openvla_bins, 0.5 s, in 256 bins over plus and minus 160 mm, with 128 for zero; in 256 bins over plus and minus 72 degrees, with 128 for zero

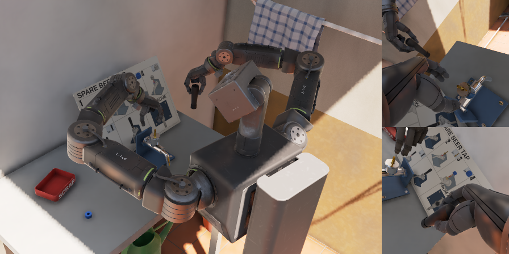R 15 -136 1685, -7 80 60, -97 -19 14, 21, tips 13 22 104, 20 55 105, 5 55 105, -8 33 49, -18 33 44. L -142 -22 1572, -6 80 60, -83 29 -48, 47, tips 13 -9 105, 20 -69 105, 5 -69 105, -8 -34 56, -18 -33 50. Base. Camera 1130, 6 -80 -60

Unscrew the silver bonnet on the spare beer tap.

128 129 129 128 128 128 19 129 129 128 128 128 128 128 128 128 127 129 127 128 129 128 135 132 133 127 131 130 149 128 128 128 128 128 128 128 128 128 128 128 128 128 128 128 128 128 128
